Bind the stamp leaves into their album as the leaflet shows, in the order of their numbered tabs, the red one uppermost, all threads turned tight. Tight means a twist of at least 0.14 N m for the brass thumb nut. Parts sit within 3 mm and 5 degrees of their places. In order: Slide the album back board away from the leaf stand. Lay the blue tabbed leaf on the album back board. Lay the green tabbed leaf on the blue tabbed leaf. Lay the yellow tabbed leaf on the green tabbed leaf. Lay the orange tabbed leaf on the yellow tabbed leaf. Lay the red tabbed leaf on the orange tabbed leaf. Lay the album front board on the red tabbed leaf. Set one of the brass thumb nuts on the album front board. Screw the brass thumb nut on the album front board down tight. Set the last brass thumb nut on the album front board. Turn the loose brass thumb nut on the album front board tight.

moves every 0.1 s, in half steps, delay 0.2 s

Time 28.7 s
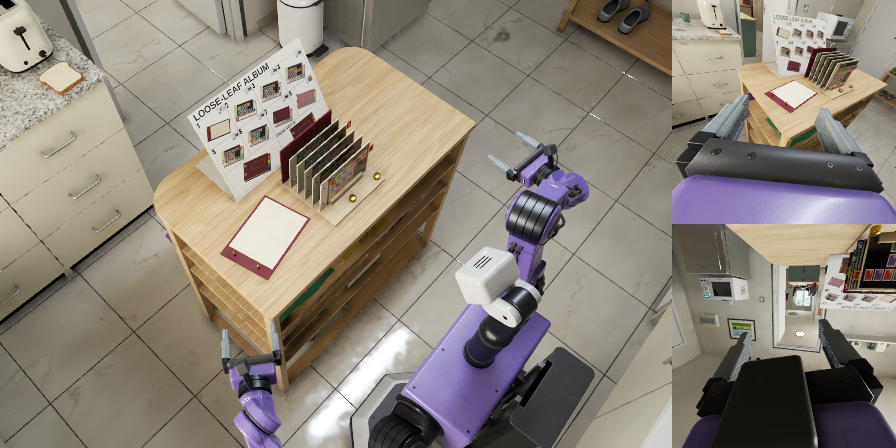C560 R627806486444523580422520440094e609744394 L463810359484523596599502516094e505834238

hold
R500496500 L500496500
R500488500e500488500 L500486500e500488500
R500474500e500472500 L500472500e500472500
R500460500e502458501 L500458500e500458500
R500448500e498452496 L500448500e499450502
R500440500e497450492 L500440500e496446502
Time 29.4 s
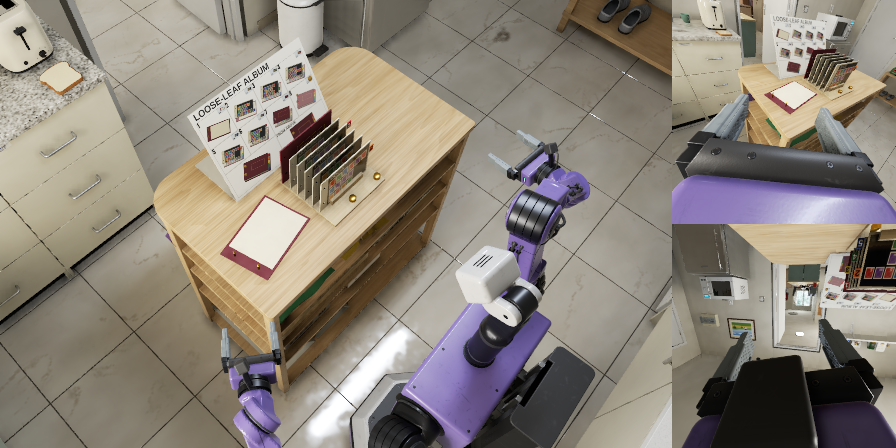C560 R627803486444523580422520440094e609742393 L463808359484523596599502516094e505832238

R500442500e497450495 L500444500e497448500
R500448500e498450499 L500448500e500450500
R500450500e500450500 L500452500e500452500
R500452500e502450501 L500450500e500452500
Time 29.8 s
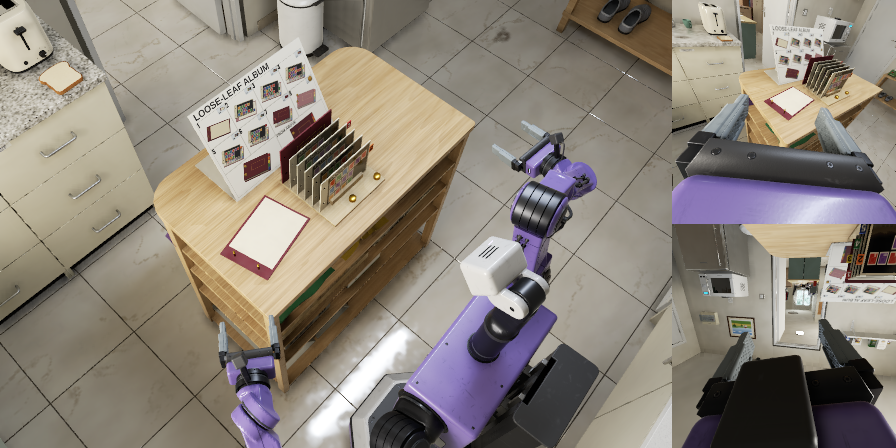C560 R627793486444523580422520440094e609733392 L463798359484523596599502516094e505823238

R500450500e502450501 L500452500e501450498
R500448500e500450500 L500448500e500448500
R500448500e500450500 L500450500e500450500
R500450500e500450500 L500448500e500450500
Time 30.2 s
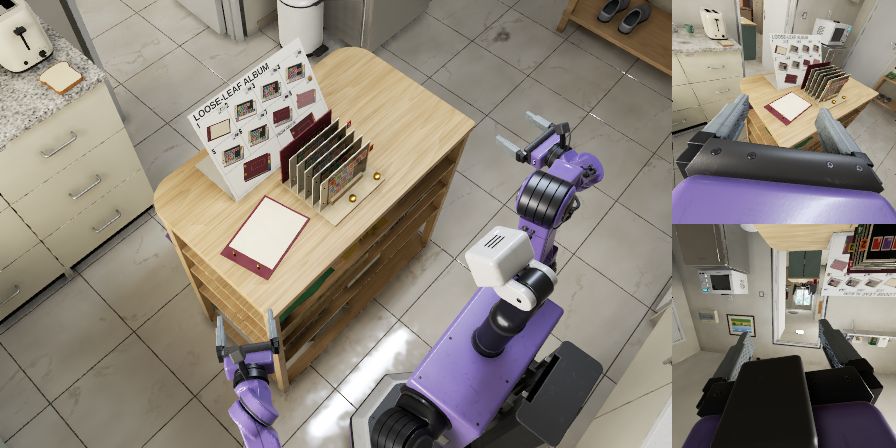C560 R627784486444523580422520440094e609724392 L463789359484523596599502516094e505814238

R500452500e502450501 L500450500e500450500
R500452500e502450501 L500450500e501450498
R502450501e502450501 L500452500e500450500
R500454500e502450504 L500456500e503454500
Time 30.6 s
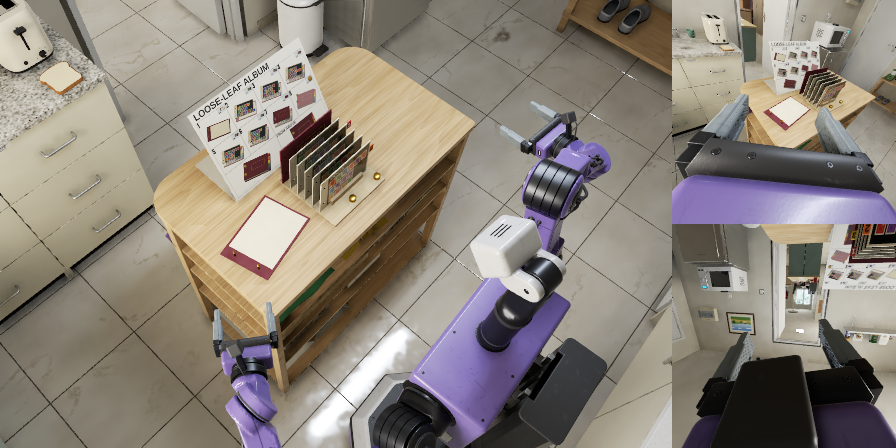C560 R627775486444523580422520440094e609715392 L463779359484523596599502516094e505804238

R500464500e505452510 L500466500e507458498
R500480500e503468508 L500480500e504472498
L502492501
hold
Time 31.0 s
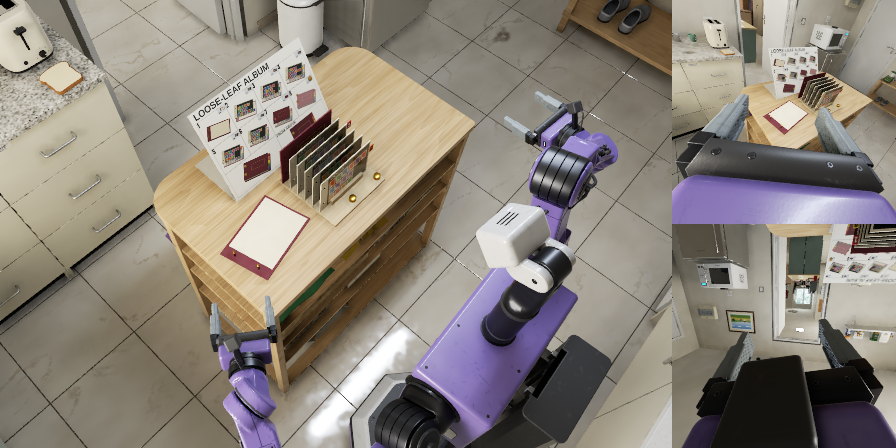C560 R627767486444523580422520440094e609706393 L463772359484523596599502516094e505796238

L500498500
hold
hold
hold
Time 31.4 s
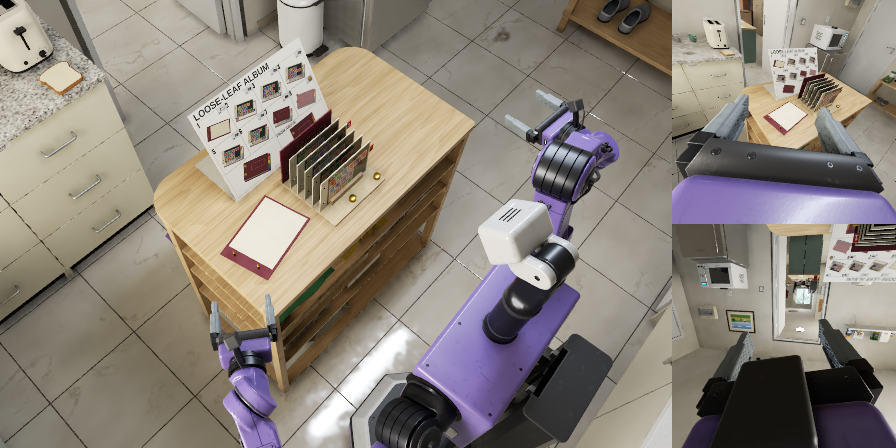C560 R627766486444523580422520440094e610704394 L463770359484523596599502516094e505794238

B505500503
B516500512
B531501524
L490504505 B545501534
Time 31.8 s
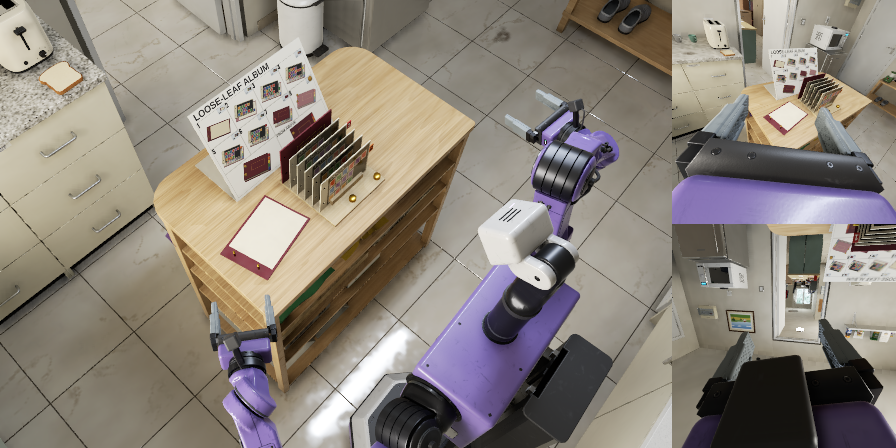C560 R627765486444522580423520440094e609704394 L463770359484523596599502516094e505794238

R485504508 B554502539
B557502542
B555502541
R503496495 B548502535
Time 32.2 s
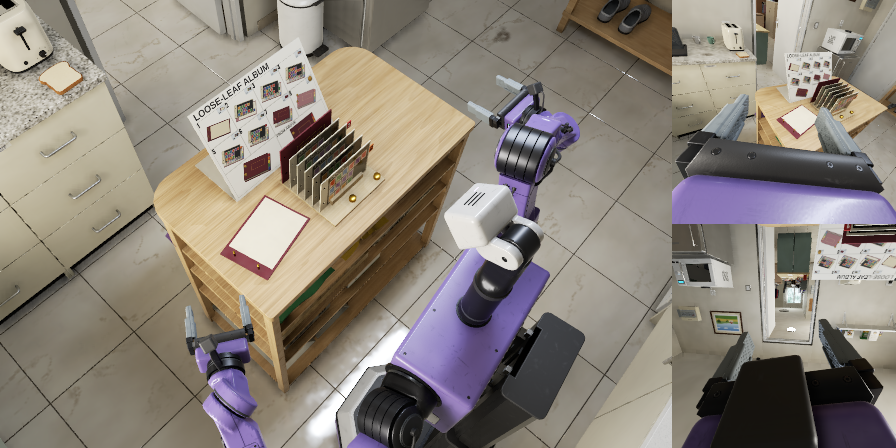C560 R599766499437522574428520433094e590704406 L448770357475523594597502525094e500794241

R506496495 B536501527
B521500514
R512498496 L507496500
R515498496
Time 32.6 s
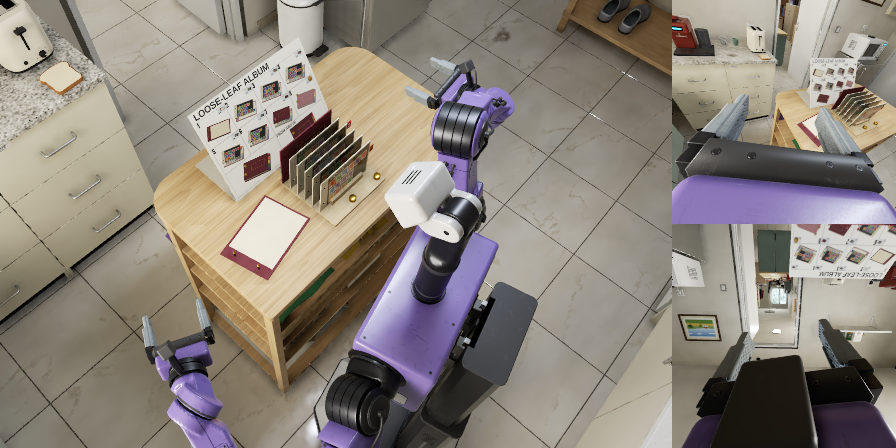C560 R563766511430523567436520426094e565704417 L428771354465523591594502535094e495794244

hold
hold
hold
hold
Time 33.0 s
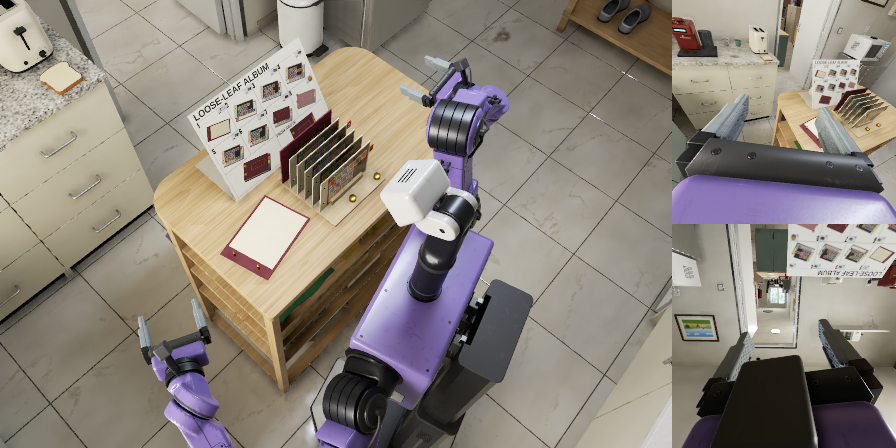C560 R563765511429522567436520426094e564704418 L428770354465523591593502536094e493794244

L500500500
hold
hold
hold
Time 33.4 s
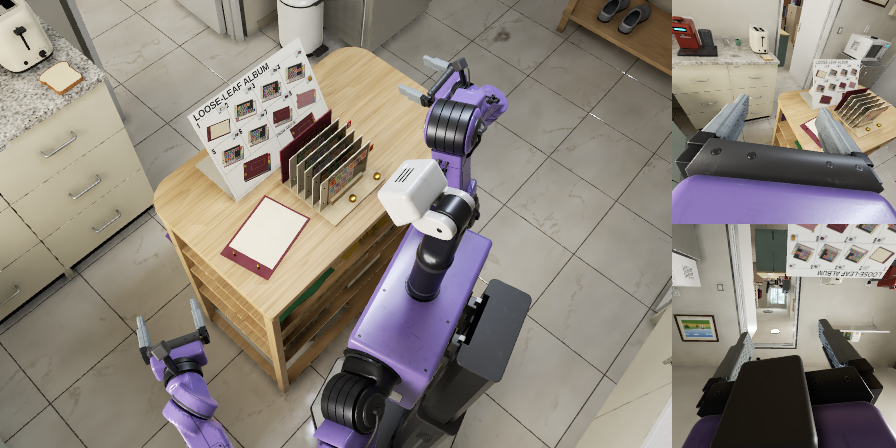C560 R561766511429523567436520426094e564704418 L427770354465523591593502536094e493794244

hold
L502510509497504500500
L507522520496508501500
L514544535493514500500
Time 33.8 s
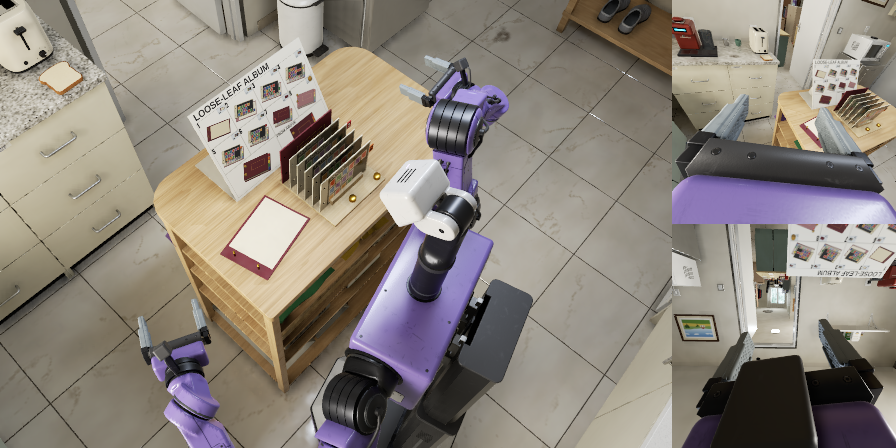C560 R562766511429523567436520426094e564704418 L428770354465523591593502536094e494794244

L518562549490518500500
L523580563487524500500
L526592573484528499500
L528596577483530501500
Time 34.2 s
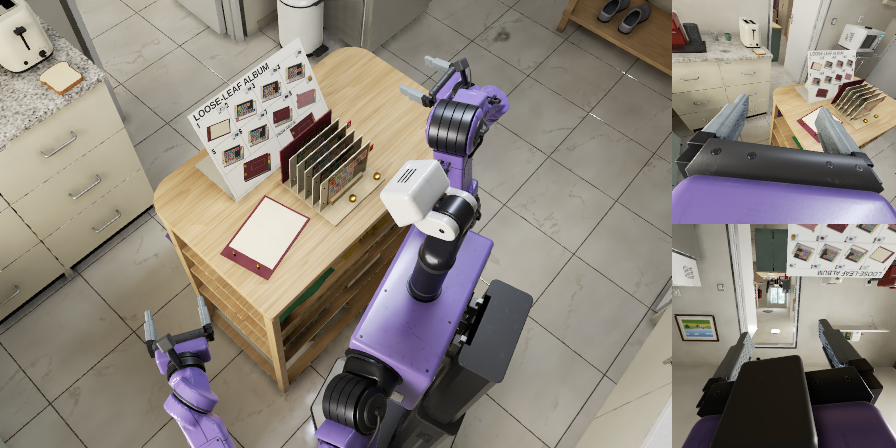C560 R562765511429523567436520426094e564704418 L430777359472526592596504528094e491792245

L527596578483530501500
L524596577483530501500
L518596577483528501500
L515598579483528501500
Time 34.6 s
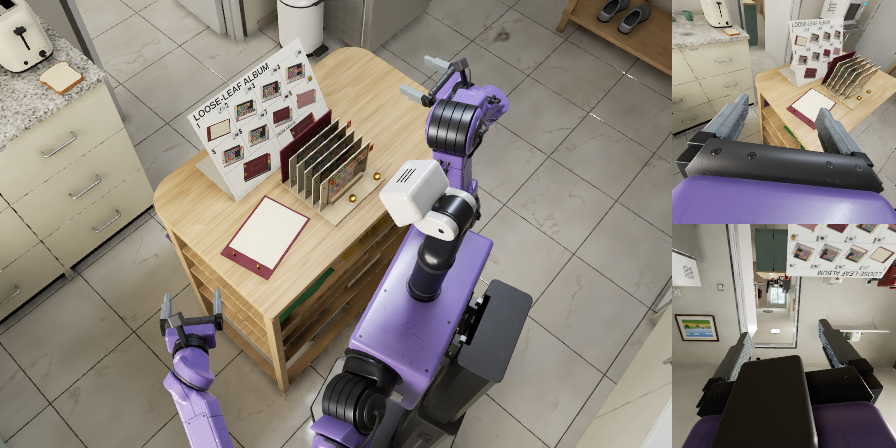C560 R562765511429523567436520426094e564704418 L435794373489536593599506510094e480779248

L516596581484528502500e414470598
L517594582486530501500e419502602
L519594581486530501500e427522603
L519592578486530501500e437530606
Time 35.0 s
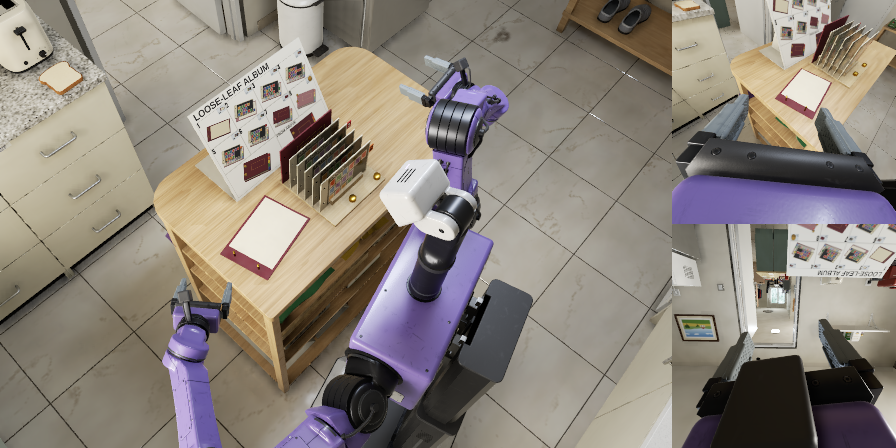C560 R562766511429523567436520426094e564704418 L438812388505546589599506491094e464763264

L519590574486528501500e447534608
L516588568483528501500e457534608
L516584563483530501500e467530605
L514578555486528501500
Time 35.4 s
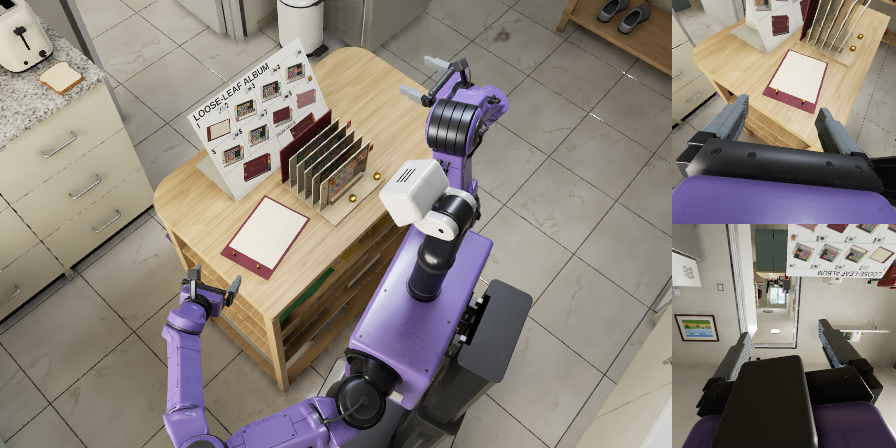C560 R562766511429523567436520426094e564704418 L441829402521554581596505472094e452768283

L512566546487524500500
L510550533490518500500
L506534521493512500500
L503518510496506501500
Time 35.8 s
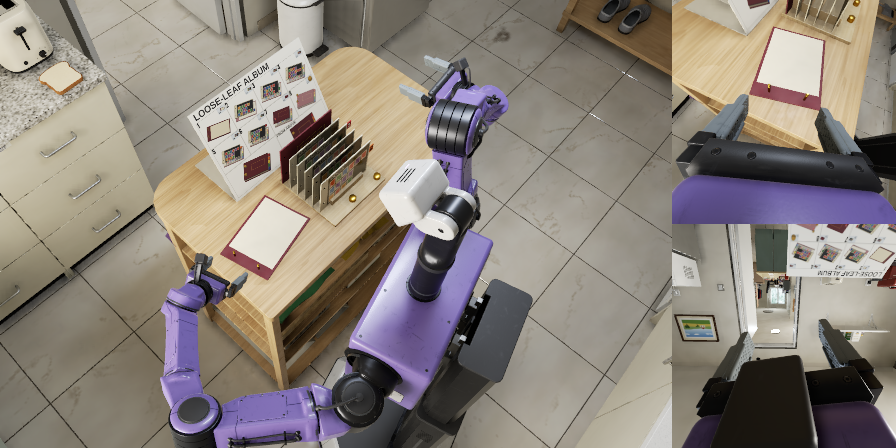C560 R562766511429523567436520426094e564704418 L443844412535562571589501455094e447774301

L501506504498502501500
hold
hold
L505504504
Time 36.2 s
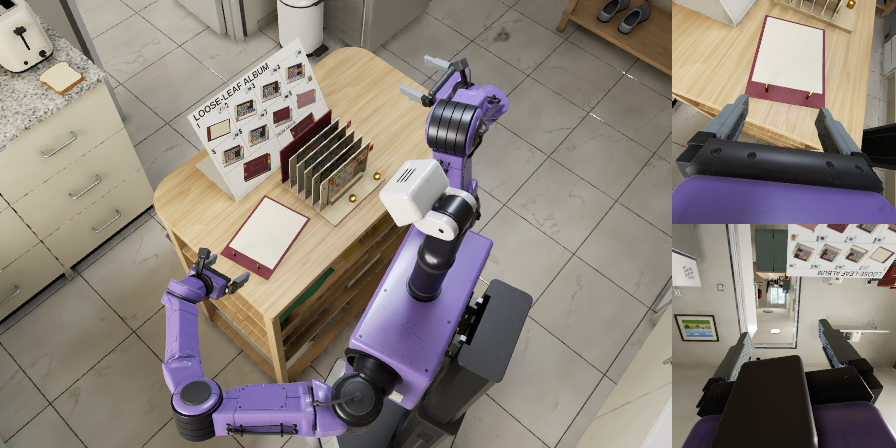C560 R562766511429523567436520426094e564704418 L444848415539564566586499449094e447776307

L511508512
L523514523
L529520531
L531528537e502526529
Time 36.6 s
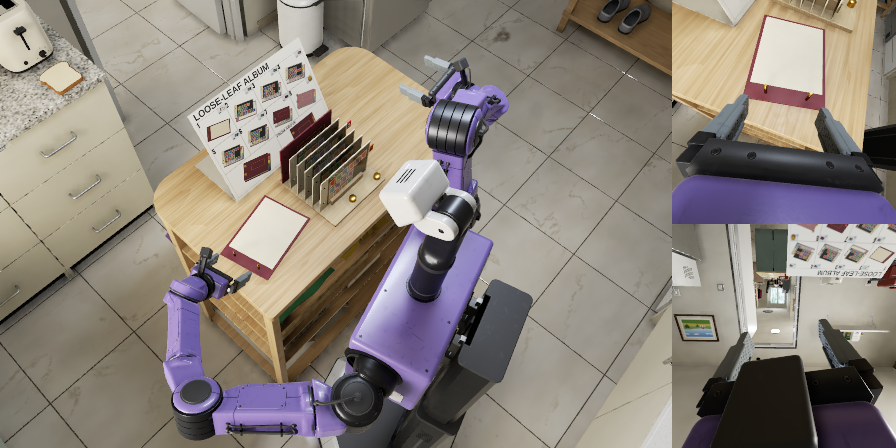C560 R562765511429523567436520426094e564704418 L446849417539564566586500449094e446776308

L529532538e503530533
L525534536e504530532
L519530531
L514522522
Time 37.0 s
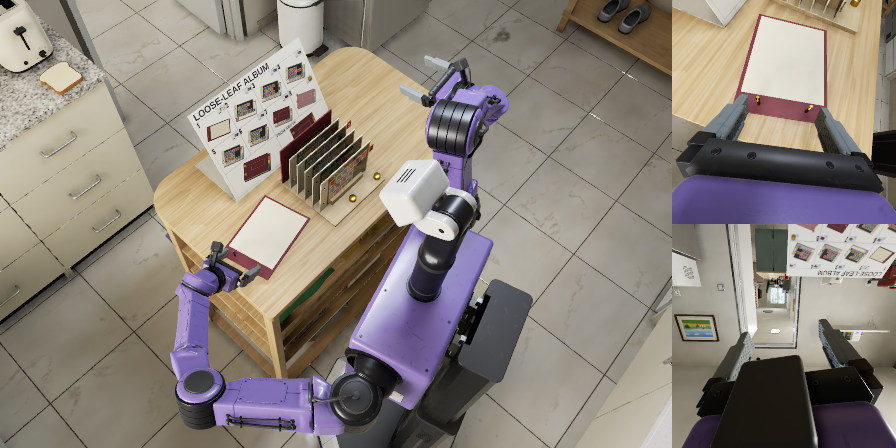C560 R562766511429523567436520426094e564704418 L451854423539564566586500449094e447780313

L508514514
L503506508
hold
hold
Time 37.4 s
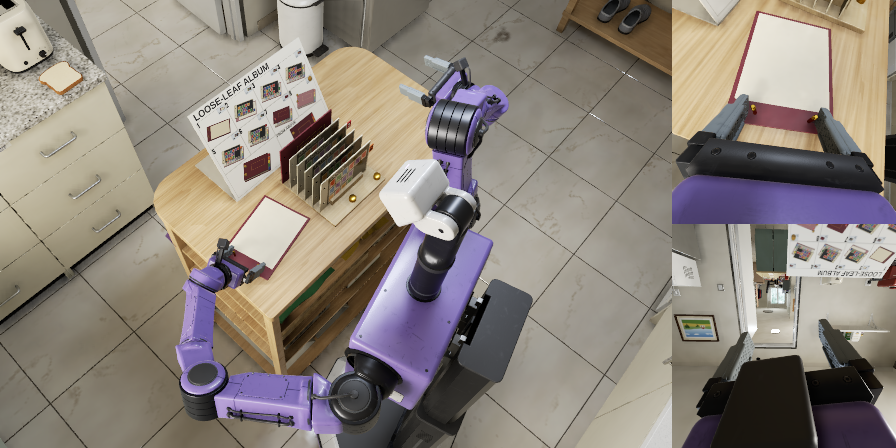C560 R562766511429523567436520426094e564704418 L453858427539564566586500450094e447784318

hold
L502500499500500500483
hold
hold
hold
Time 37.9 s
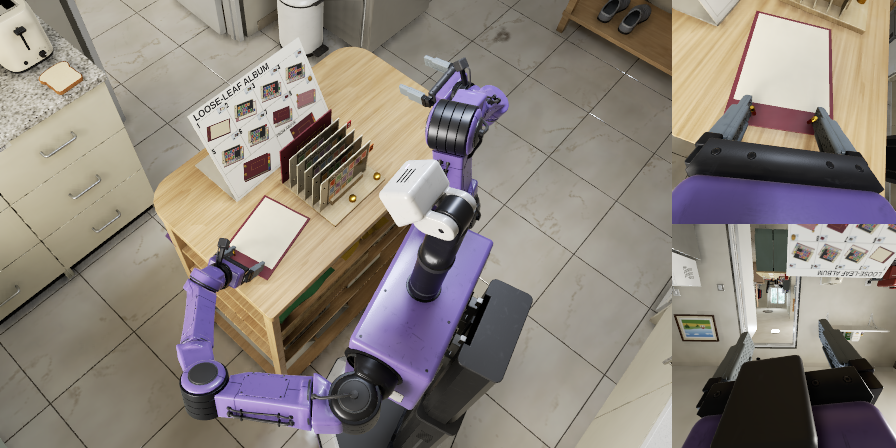C560 R562766511429523567436520426094e564704418 L453858427539564566586500450085e448784318

L500500500
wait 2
L499500498498504501500
L498500497498506501500
L494500492500512500500
L492502489500514500500
L490502487500518500500
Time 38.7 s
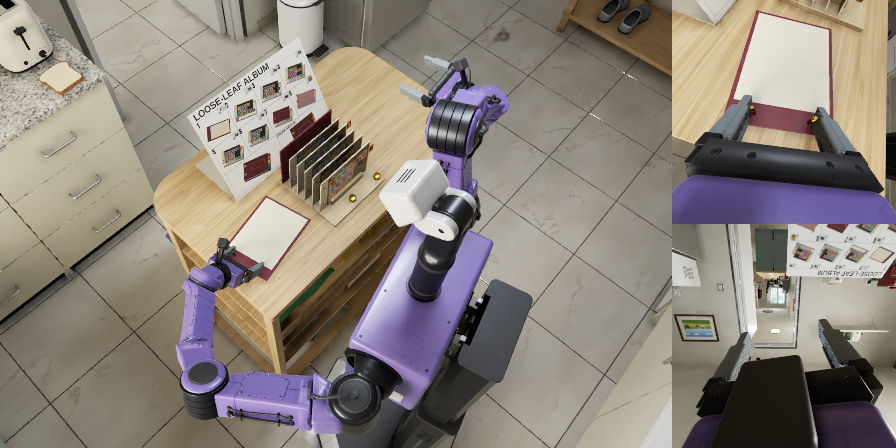C560 R562766511429523567436520426094e564704418 L453858427540564565585500447085e448784319

L488500487500520500500
L488502487500520500500
L488502487500520500500
L489500486500520500500
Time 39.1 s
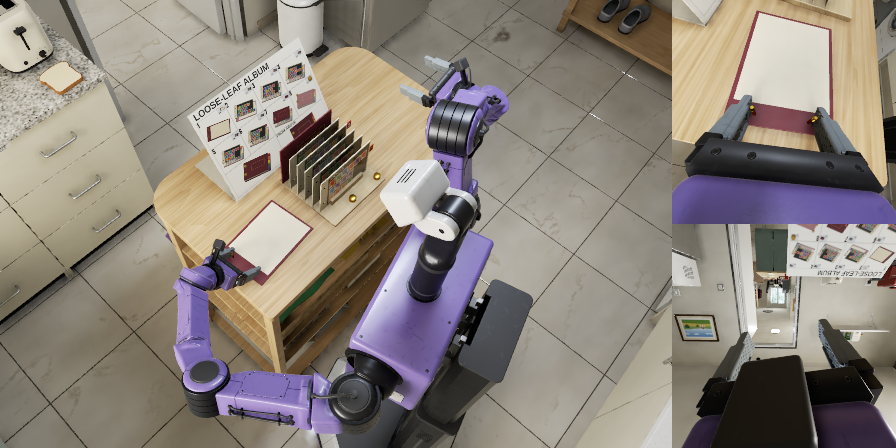C560 R562765511429523567436520426094e564704418 L451858425548564560578500438085e448786320

L489500486500518500500
L490500490500514500500
L494500495500510500500
hold
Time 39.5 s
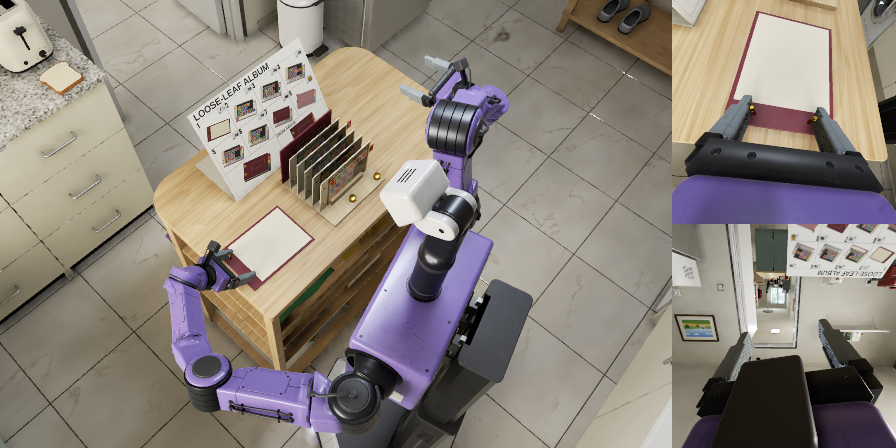C560 R562766511429523567436520426094e564704418 L449858422555564554570500428085e449787323

hold
hold
L500500500498500501510
hold
hold
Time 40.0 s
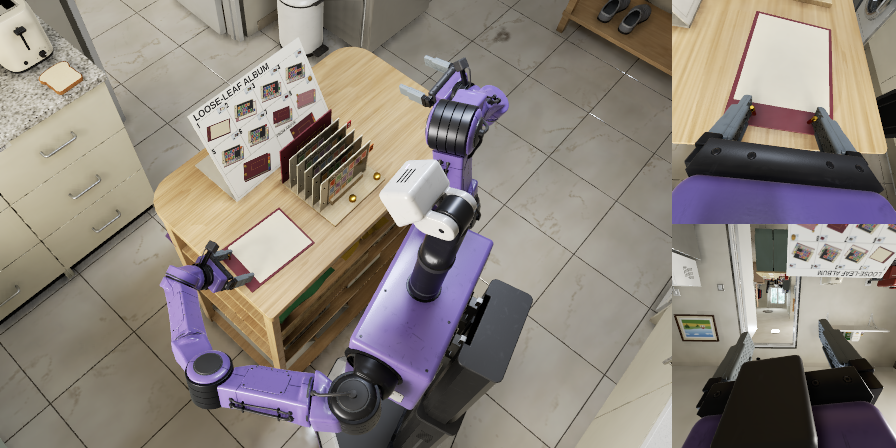C560 R562765511429523567436520426094e564704418 L449858422557564552568500426085e449787324

hold
L499500498
L495496494
L490488490
L481476482
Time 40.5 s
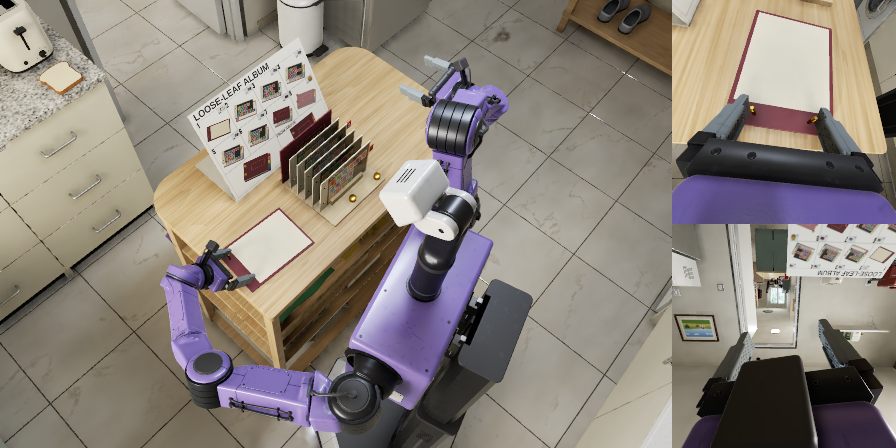C560 R562766511429523567436520426094e564704418 L449858422556565551568500426094e449787324

L473468475503500500500
L471460472505498504500
L472454473509498508500
L483452481515496513500
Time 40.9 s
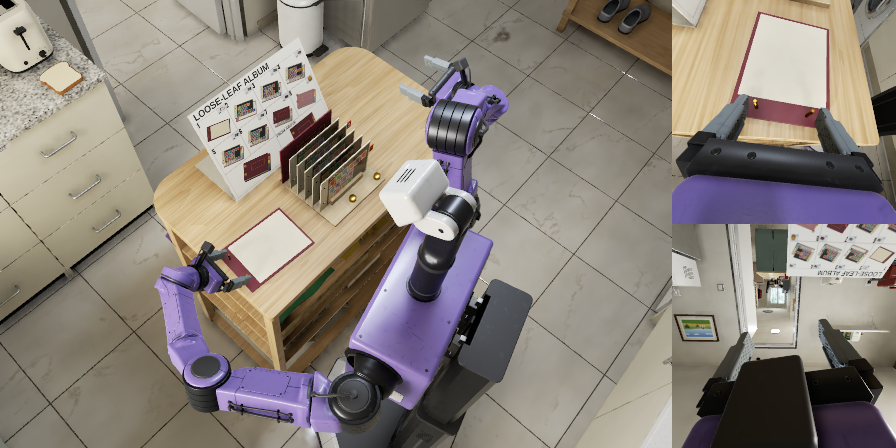C560 R562766511429523567436520426094e564704418 L446855419556564552568500426094e448785321

L493452488522494519500
L502454496527492522500
L508452501529490525500e500482434
L511454504532490526500e504488436
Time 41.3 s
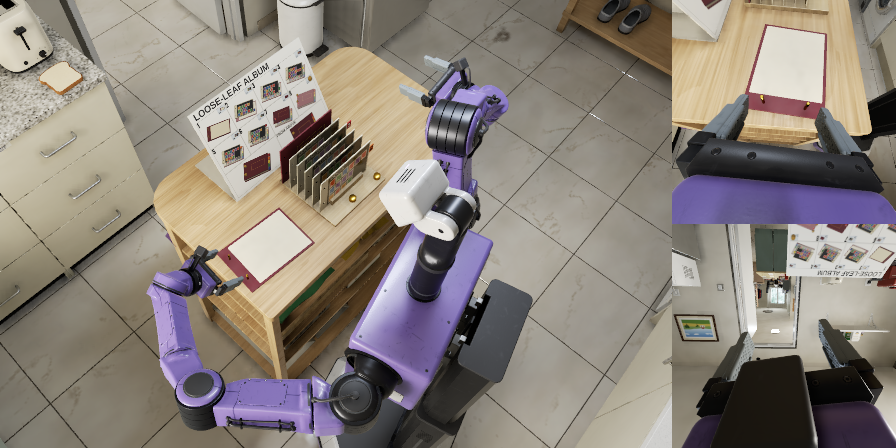C560 R562766511429523567436520425094e564704418 L442847415550564559569512429094e447781311

L515458506533490527460
L519462508533490527460
L524466512532490529460
L528468514531490527471
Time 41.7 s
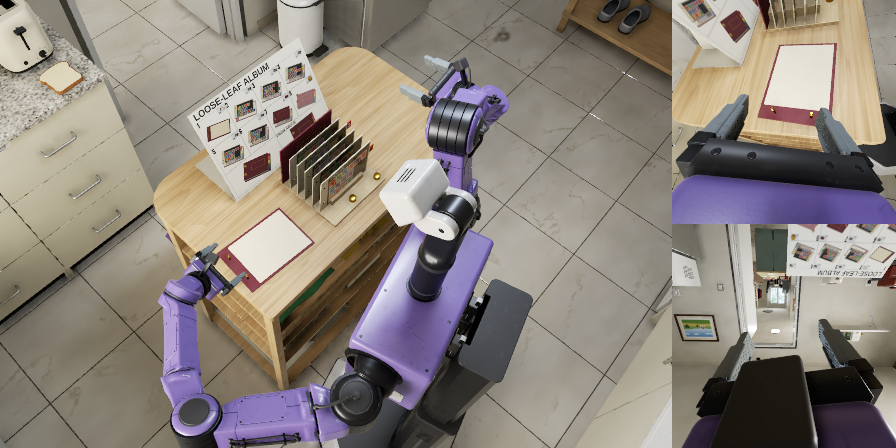C560 R562765511429522567436520426094e564703418 L444838416535558574569537438090e447778299

L531470517532490526500
L533472517533490527500
L533474517533490527500
L535472516533490527500
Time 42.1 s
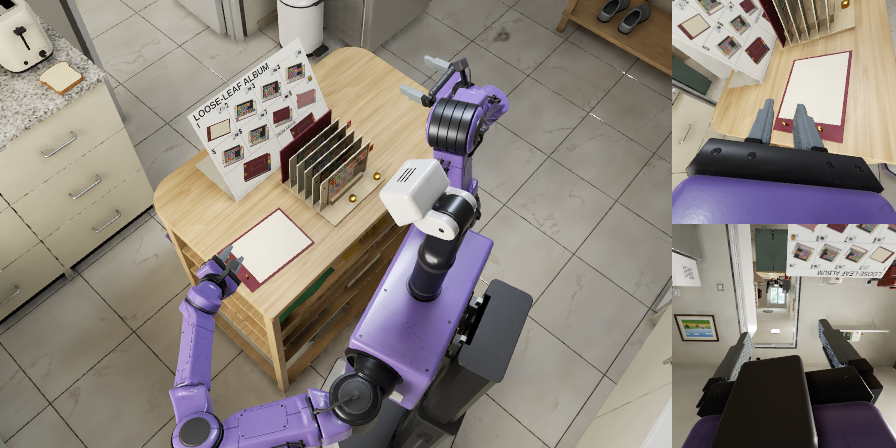C560 R562765511429523567436520426094e564703418 L449832418521547586564560452030e449780292

L533472517533490527500
L535470516533490527500
L535470516532490529500e502528503
L534470515532490529500e503534508
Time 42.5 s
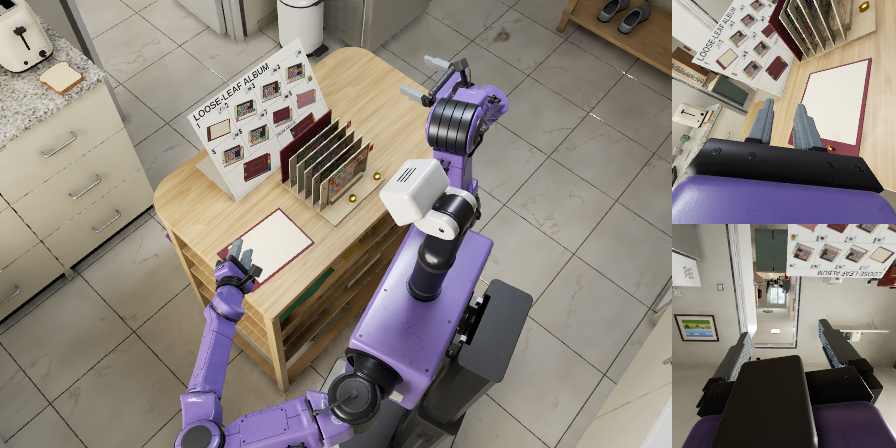C560 R562765511429523567436520426094e564703418 L454827421508530595554579471030e450783290

L534472515533490527500e504542512
L537470515533490527500e505544516
L541472514533490527500
L545470513533490527500
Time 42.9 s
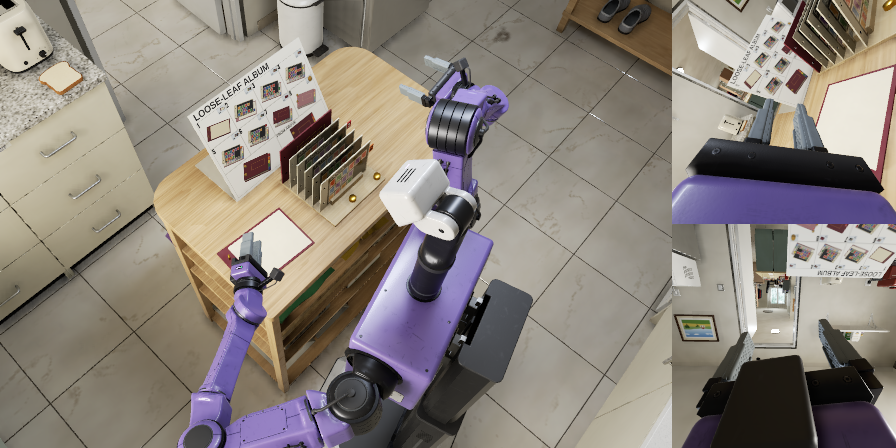C560 R562766511429523567436520426094e564704418 L461822424498511599540591491030e450788291

L551472514533490527500
L555474513531490527500
L558474514531490527500
L560474512532490526500
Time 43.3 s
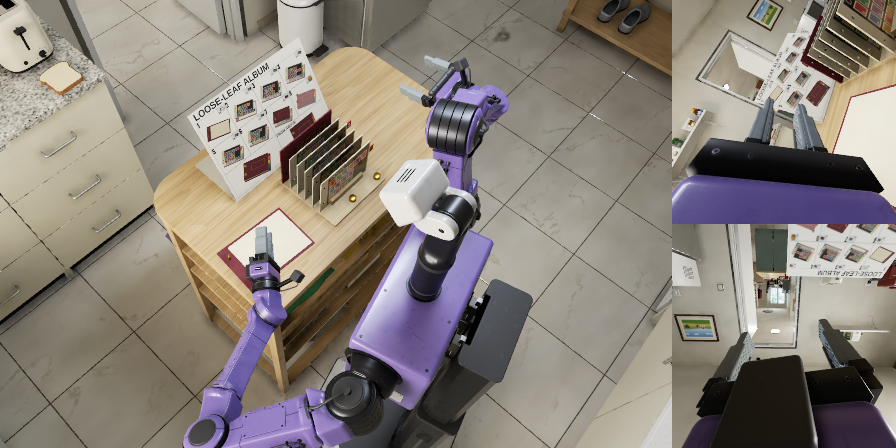C560 R562765511429523567436520426094e564704418 L469817426492489599523596513030e451796295

L560474512533490527500
L561474511533490527500
L561474511531490527500
L558476511528490524500
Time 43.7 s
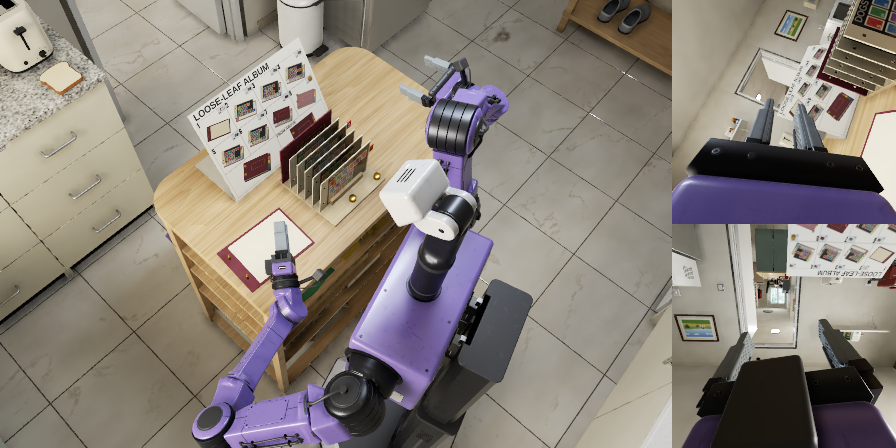C560 R562765511429523567436520426094e564704418 L479812429489468594505594533030e453805303

L552480508526492521500
L539484505521494517500
L528490504514496512500
hold
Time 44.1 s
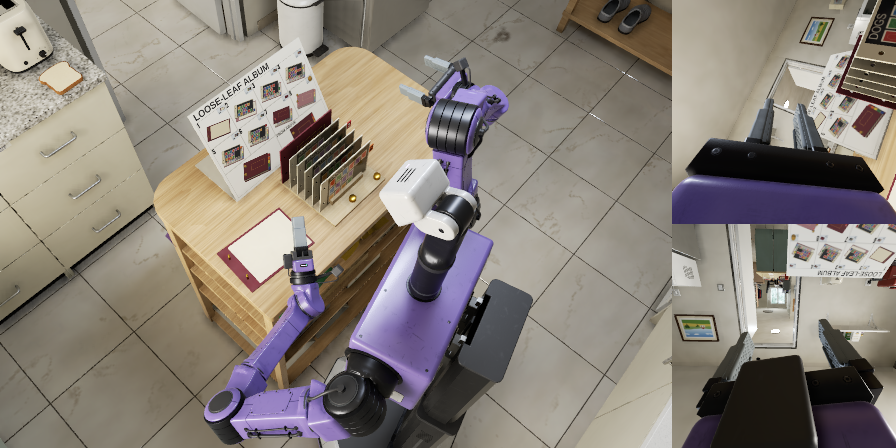C560 R562766511429523567436520426094e564704418 L490807431490449586488586549030e457813313

L506498501
hold
hold
R499502498
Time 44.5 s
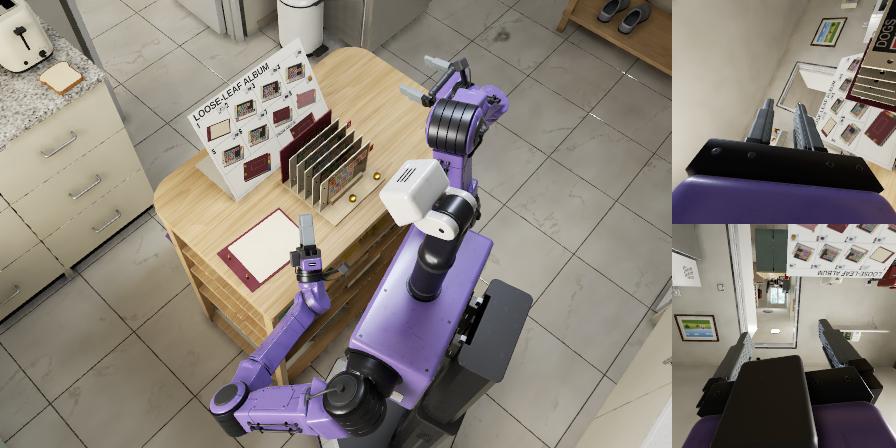C560 R562765511429523567436520426094e564704418 L494806431491444582482582554030e459815316

R492508499501494494500
R476518498502484486500
R459532496505470476500e499502526
R441548492507456467500e503502538
R428564484510442460500e506504548
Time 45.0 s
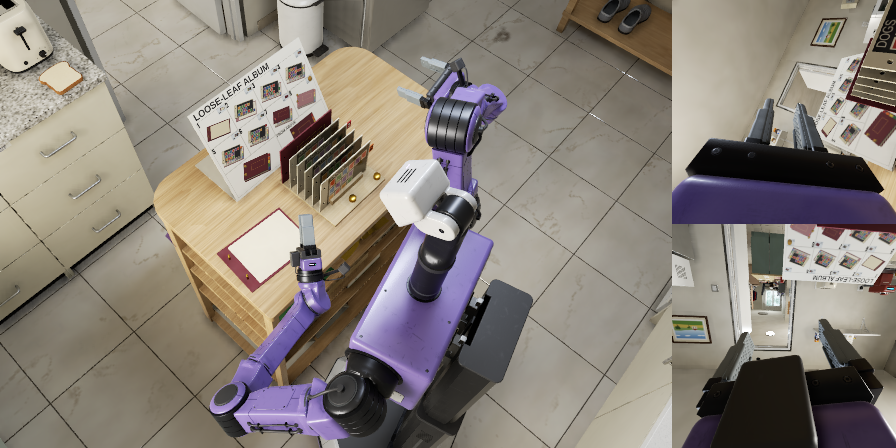C560 R559768511426526563442524422094e563704419 L494806431491444582482582554030e459815316

R417576473516426455500e503506560
R410586461522410456500e503510570
R406592446529394458500e503516580
R409596433535378466500e505522586
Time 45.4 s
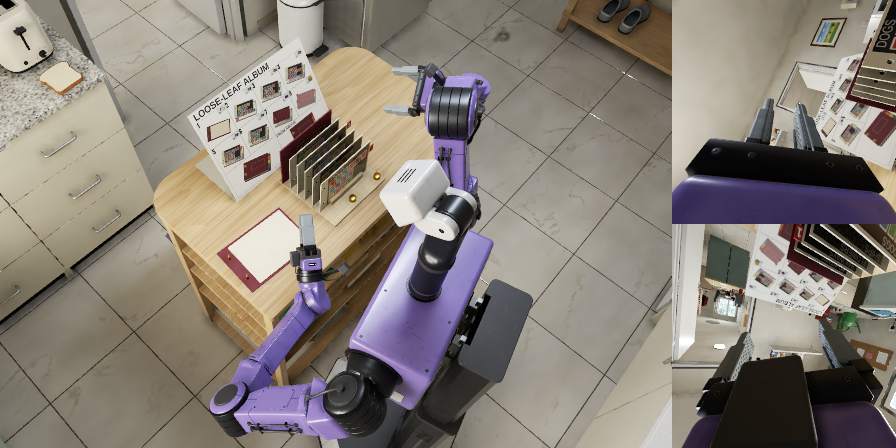C560 R546780508416543534484541410094e564705427 L494806431491444582482582554030e459815316

R415592424541366479500e507530592
R427586420548354496500e509540598
R436576423549348515500e513548600
R448566434554344534500e516556601
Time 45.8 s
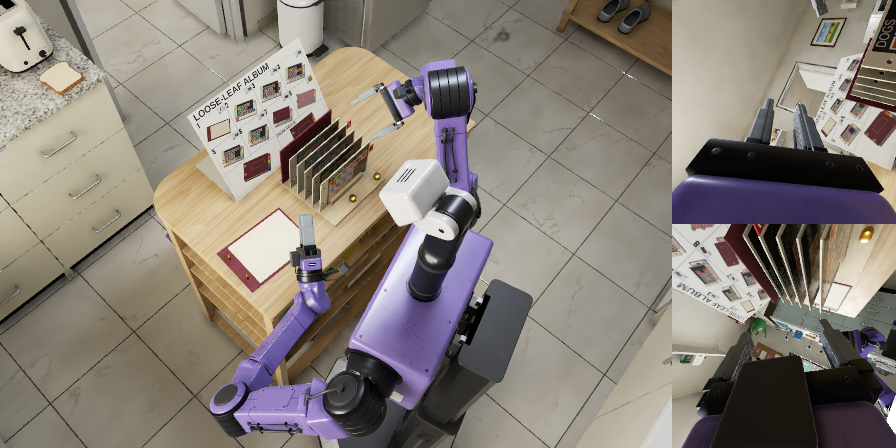C560 R529797495421558479557556440094e565708443 L494806431491444582482582554030e459815316

R456552453556344553500e521564597
R462542476556346570500e526570593
R466532501555354582500e532578589
R469520516547370588500e542582581
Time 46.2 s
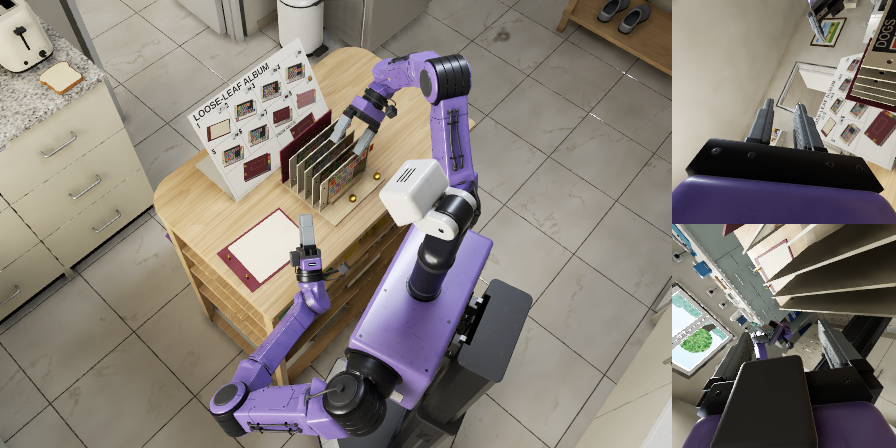C560 R519809484454559434557577529094e567718461 L494806431491444582482582554030e459815316

R474504515531394584500e554586574
R479490506514420575500e567592565
R488478507504440565500e575596556
R502472516505454559500e578596543
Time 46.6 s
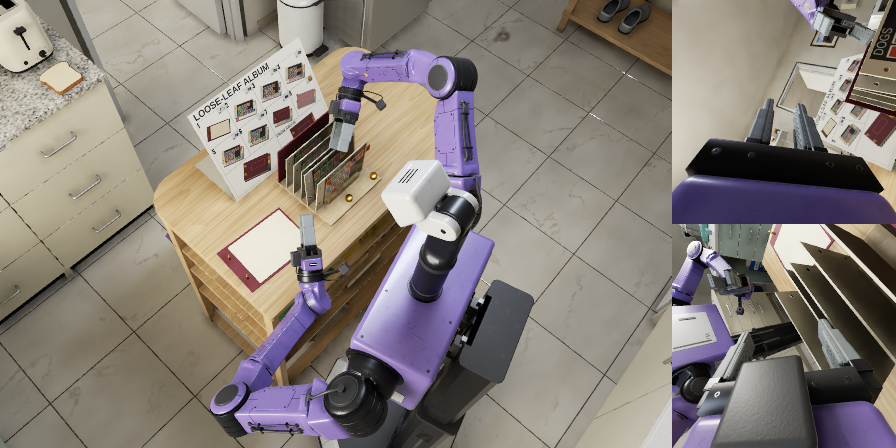C560 R515811486480561423473572564094e575733476 L494806431491444582482582554030e459815316

R517466532510466556500e580596532
R531468547514476552500e579598521 L503498498501500502500
R542472561518486549500e574594512
R550482572521492544500e568588501
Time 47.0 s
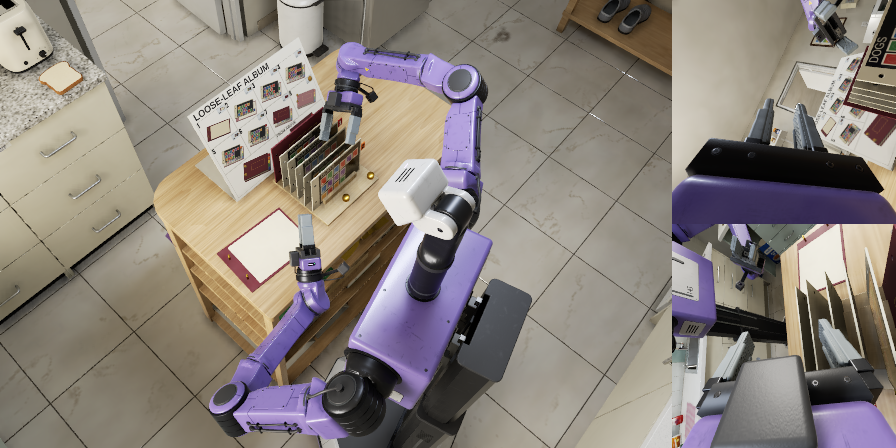C560 R515806490481557420432551553094e589750485 L493806431491444582482582554030e459815316

R559488578522500539500e565582493
R567494578521506531500e560578490
R573500573521510527500e551574484
R574506567520512523500e548566481
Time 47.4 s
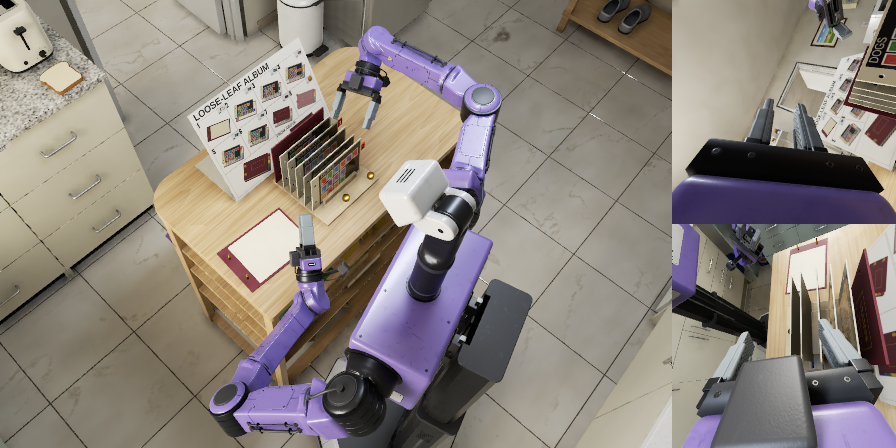C560 R525803504467560427420523555094e602767486 L493806432491444582482582554030e459815316

R572510558518514517500e541556479
R568512549514514512500
R557510539512512509500
R546508528508510507500
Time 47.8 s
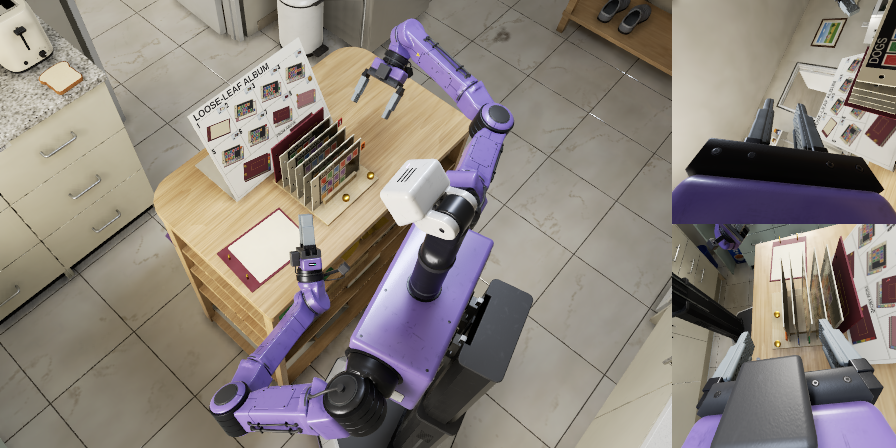C560 R538804516453563439423504563094e611780482 L494806431491443582482582555030e459815316

R532506519505506504500
R517504509
hold
hold
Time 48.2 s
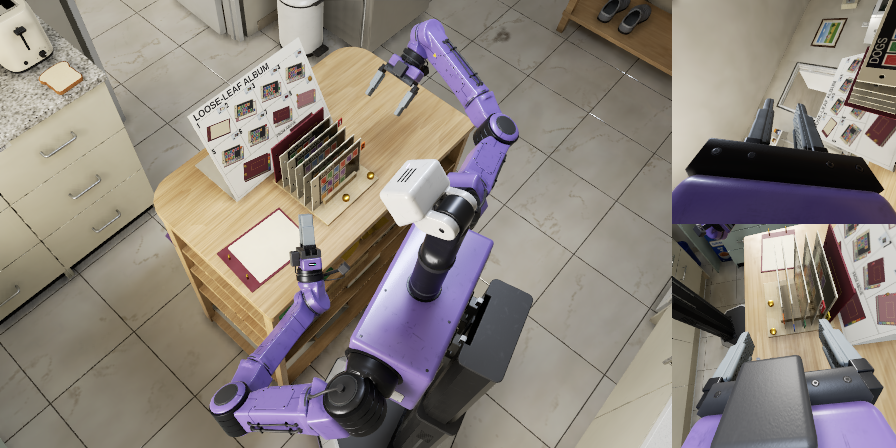C560 R547806521446564445427498568094e615786479 L494806431491443582482582555030e459815316

hold
hold
hold
R495504496500500500460
R487508492500500500460
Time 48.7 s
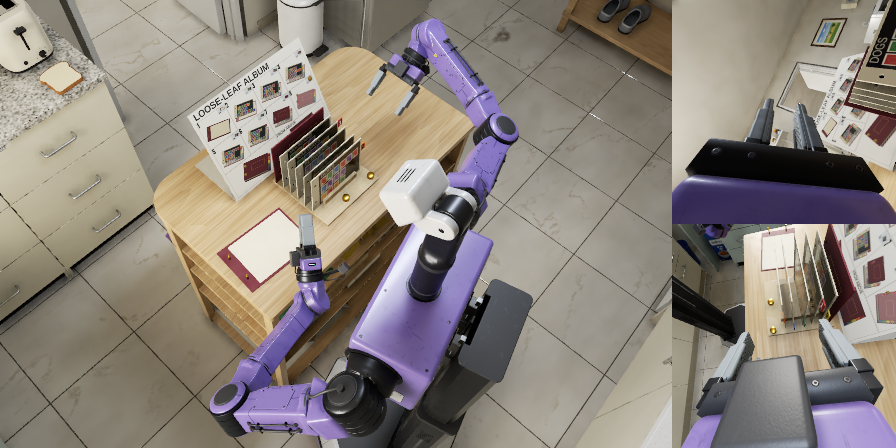C560 R547806522447564445427498568094e615786479 L494806431491443582482582555030e459815316

R476516485500500500460
R468522481499502498462
R463526478
R460528477
